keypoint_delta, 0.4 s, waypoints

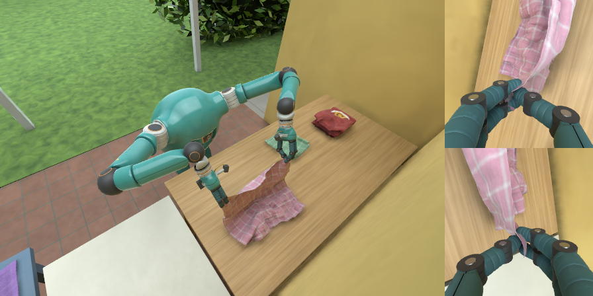R 15 740 359, 42 84 -34, 39 -51 -77, 0, tips 0 -6 146, 12 4 148, -12 7 148. L 304 741 569, 12 84 -54, -65 48 59, 0, tips 0 2 145, 12 -4 147, -12 -3 147. Base. Camera 1763, 2 76 65, 100 -2 0

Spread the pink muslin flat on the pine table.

R487531525484510511485513510t500522487i500483491m500481491 L482531522495510517495513516t500482489i500517491m500517492 B500500500
